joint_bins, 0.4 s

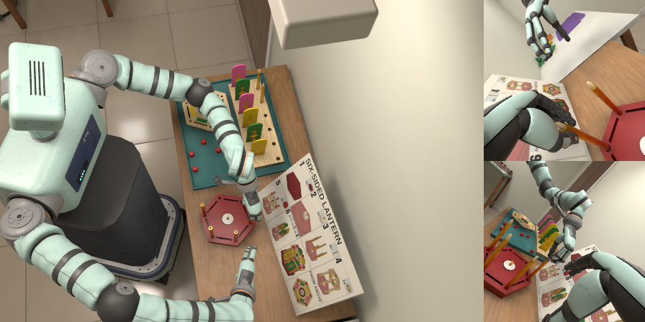R joints 100 47 -127 57 -142 -73 -87, 584 -162 200, -3 32 -95, 7 94 32, 81, tips 13 -10 103, 18 89 104, 3 90 105. L joints 64 28 -48 82 78 -75 26, 565 6 151, 1 0 -100, -64 77 -1, 6, tips 12 -30 105, 21 -48 106, 5 -49 105. Torso joints 269. Base. Camera 602 -368 1439, -7 38 -92, 97 23 2

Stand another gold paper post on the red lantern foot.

128 128 128 128 128 128 128 255 128 128 128 128 128 128 128 128 128 128 129 128 129 128 128 128 0 128 128 128 128 128 128 128 128 128 128 128 128 128
